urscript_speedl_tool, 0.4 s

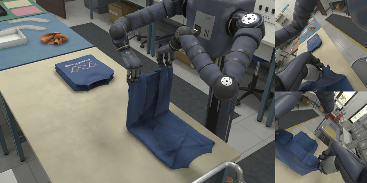R -10 686 1188, 0 100 0, 63 0 -78, 2, tips 15 34 125, 22 52 126, 2 50 127, -13 48 122, -28 49 109. L 147 686 1318, 1 100 0, 63 -1 -78, 0, tips 14 -37 125, 22 -53 126, 1 -51 125, -13 -47 122, -27 -49 109. Base. Camera 1783, 0 54 84, 100 0 0

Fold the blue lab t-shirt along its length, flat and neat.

speedl(in_tool([0.013, -0.089, -0.001, -0.01, -0.01, 0.17]), a=5) # right
rq_move(255) # right
set_thumb([0.000, 0.000, 0.000]) # right
set_index([0.000, 0.000, 0.000]) # right
set_middle([0.000, 0.000, 0.000]) # right
set_ring([0.000, 0.000, 0.000]) # right
set_little([0.000, 0.000, 0.000]) # right
speedl(in_tool([0.012, -0.051, 0.001, 0.01, -0.02, 0.17]), a=5) # left
rq_move(255) # left
set_thumb([0.000, 0.000, 0.000]) # left
set_index([0.000, 0.000, 0.000]) # left
set_middle([0.000, 0.000, 0.000]) # left
set_ring([0.000, 0.000, 0.000]) # left
set_little([0.000, 0.000, 0.000]) # left
set_base([0.000, 0.000, 0.186])
